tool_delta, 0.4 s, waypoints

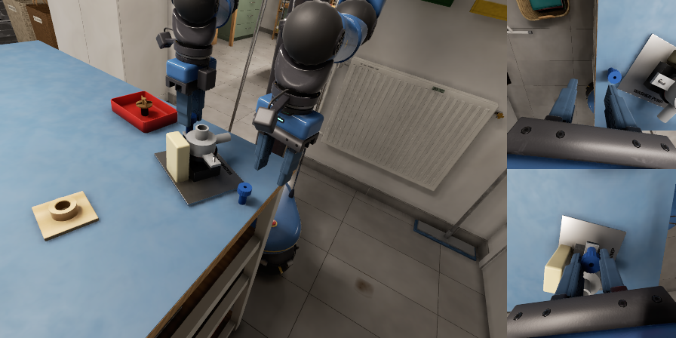R -84 308 551, 0 100 0, 49 0 87, 27. L 87 297 392, -1 100 0, -76 -1 66, 42. Base. Camera 418, 11 61 79, 98 -17 0

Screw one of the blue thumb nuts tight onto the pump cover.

R500500500500500609492 L500500500 B500500500
